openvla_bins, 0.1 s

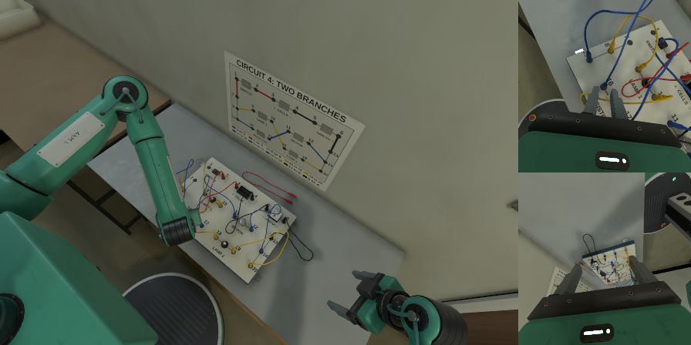R 210 285 597, -37 18 91, -73 55 -40, 90. L -261 144 865, -22 -6 97, 96 -21 20, 22. Base. Camera 898, 6 -53 -84

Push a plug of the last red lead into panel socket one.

128 128 128 128 128 128 210 131 125 111 121 134 120 51 128 128 128
